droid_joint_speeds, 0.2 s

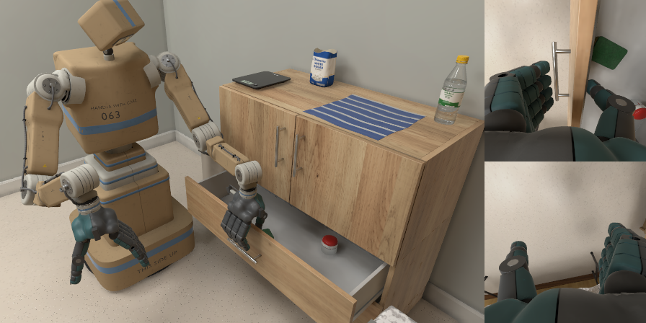R joints 43 28 95 30 -110 -59, 644 -303 258, 20 3 -98, 26 96 8, 156, tips 0 -96 181, 43 93 184, 14 93 184, -14 93 184, -43 93 184. L joints 60 9 51 12 -96 -78, 699 176 137, -1 -1 -100, -2 100 -1, 67, tips 0 54 181, 43 -39 183, 14 -39 183, -14 -39 183, -43 -39 183. Torso joints 194. Camera 1461 -492 1013, -67 56 -49, 65 76 0

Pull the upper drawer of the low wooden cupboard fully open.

[0.00, -0.01, 0.00, 0.00, -0.01, 0.00, 0.00, 0.000, 0.000, 0.000, 0.000, 0.000, 0.000, 0.000, 0.000, 0.000, 0.000, 0.000, 0.000, 0.000, 0.000, 0.000, 0.12, -0.20, -0.13, 0.03, 0.10, 0.16, 0.74, 0.000, -0.025, -0.010, 0.000, 0.000, 0.000, 0.000, 0.000, 0.000, 0.000, 0.000, 0.000, 0.000, 0.000, 0.000, 0.000]
